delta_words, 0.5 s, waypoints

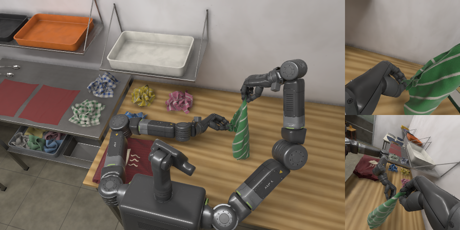R 211 902 778, -21 97 -11, -81 -11 58, 0, tips 14 46 121, 22 57 126, 4 51 124, -13 50 122, -28 52 110. L 143 1121 811, 89 41 -21, -23 1 -97, 0, tips 15 -44 122, 20 -57 125, 4 -55 124, -13 -53 122, -27 -55 110. Base. Camera 1293, -8 78 63, 99 10 0

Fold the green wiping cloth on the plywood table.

R right 39 down 12 near 13t503512495i498486495m500499499r500500500l500500500 L left 31 up 39 near 22 tipaway 4 ccw 1 tipleft 13t502486494i500511496m500504499r500501500l500500500 B500500500
